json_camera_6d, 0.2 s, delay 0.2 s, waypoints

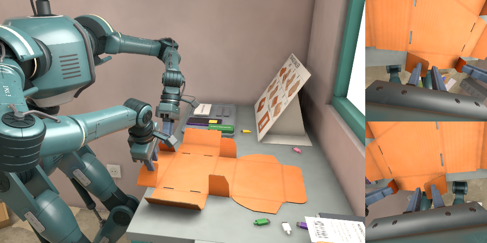R -89 119 926, 11 68 73, -21 73 -65, 26. L -54 64 1068, -9 99 -4, -22 -6 -97, 26. Base. Camera 519, -1 -93 -37
{"right": {"position": [-0.089, 0.119, 0.926], "rotation": [0.971, 0.081, -0.227, -0.213, 0.731, -0.648], "gripper": 0.026}, "left": {"position": [-0.054, 0.064, 1.068], "rotation": [0.970, 0.081, -0.229, -0.224, -0.064, -0.972], "gripper": 0.026}, "base": [0.000, 0.000, 0.000]}

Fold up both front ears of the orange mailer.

{"right": {"position": [-0.083, 0.141, 0.958], "rotation": [0.971, 0.080, -0.227, -0.218, 0.692, -0.688], "gripper": 0.025}, "left": {"position": [-0.058, 0.102, 1.060], "rotation": [0.970, 0.078, -0.230, -0.231, 0.001, -0.973], "gripper": 0.025}, "base": [0.000, 0.000, -0.001]}
